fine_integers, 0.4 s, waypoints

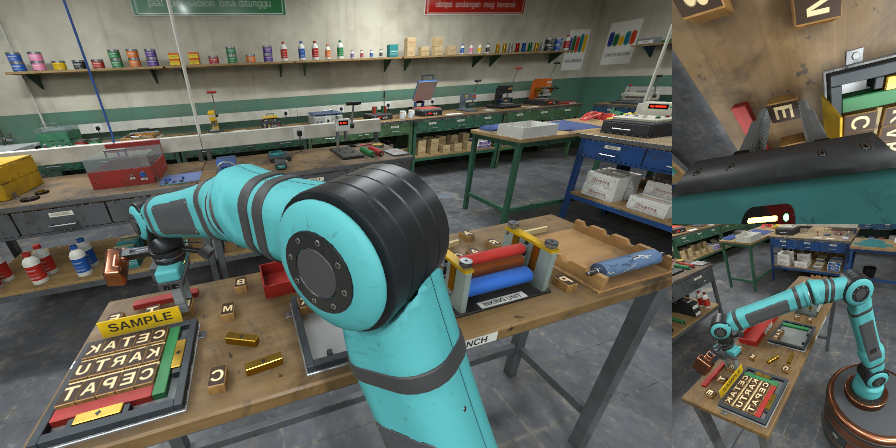R 765 309 32, 0 0 -100, -99 17 0, 41. Camera 71 209 498, 82 -37 -43, -43 -90 -5
76541,30854,3180,20228,-24036,-54,4087

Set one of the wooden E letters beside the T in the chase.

74549,28533,9278,20217,-24022,-53,3298
